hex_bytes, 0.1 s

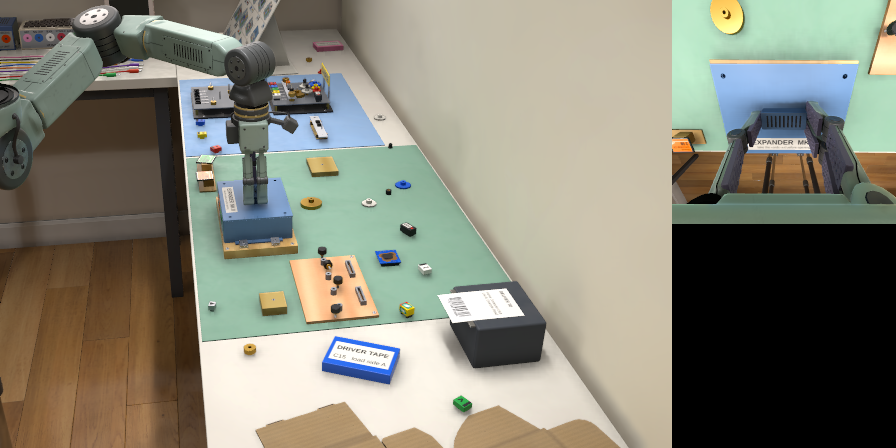R -143 709 1439, 0 100 0, 19 0 -98, 54. Base. Camera 1578, 1 48 88, 100 -2 0

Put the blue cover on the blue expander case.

8008027E7800800800A11800800800
